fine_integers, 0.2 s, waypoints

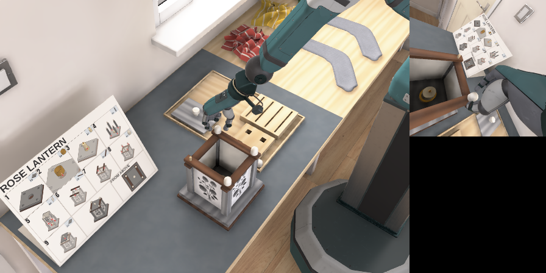R 445 -454 212, -2 3 -100, 63 -78 -4, 18, tips 15 23 125, 16 70 126, 6 43 74. Base. Camera 1123 52 1197, -49 -40 -77, -63 78 -1
44451,-45413,21175,-29297,-10380,225,1827,1518,2343,12459,1564,7005,12555,586,4335,7392,0,0,0

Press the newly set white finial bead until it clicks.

44451,-45413,22575,-29367,-10342,165,1895,1528,2355,12460,1548,7039,12601,570,4346,7402,0,0,-1
